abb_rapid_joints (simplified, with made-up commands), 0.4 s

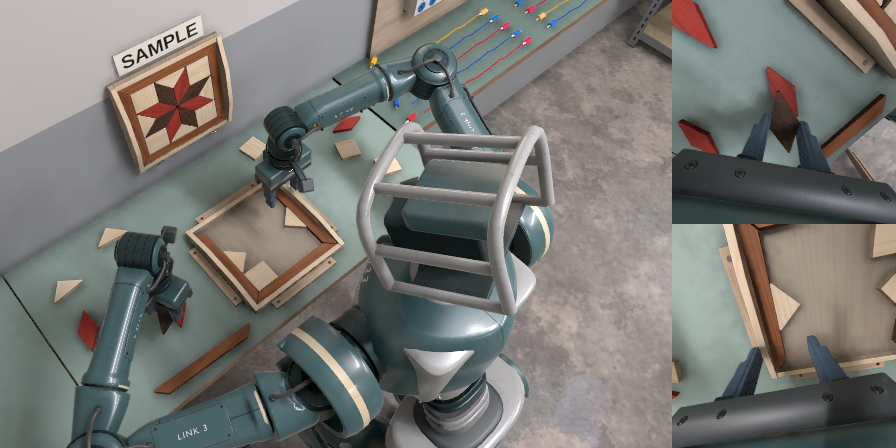R joints 109 18 -102 97 -75 82 -106, 433 -21 60, 4 0 -100, -4 100 0, 58. L joints 93 73 -82 121 -83 99 -18, 368 311 59, 0 0 -100, -92 -40 0, 33. Torso joints 253. Base. Camera -122 422 1051, 36 -40 -84, -67 -74 6
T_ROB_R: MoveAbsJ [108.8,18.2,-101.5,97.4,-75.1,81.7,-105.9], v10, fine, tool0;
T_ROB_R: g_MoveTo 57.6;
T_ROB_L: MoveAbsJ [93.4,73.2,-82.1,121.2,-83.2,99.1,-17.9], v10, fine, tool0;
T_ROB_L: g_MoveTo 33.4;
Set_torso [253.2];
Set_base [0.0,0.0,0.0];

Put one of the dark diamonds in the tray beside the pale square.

T_ROB_R: MoveAbsJ [105.9,18.8,-102.0,84.1,-80.4,80.6,-123.4], v300, fine, tool0;
T_ROB_R: g_MoveTo 60.9;
T_ROB_L: MoveAbsJ [92.8,55.3,-81.1,122.6,-82.6,98.4,-10.5], v300, fine, tool0;
T_ROB_L: g_MoveTo 26.0;
Set_base [-0.1,0.0,0.0];
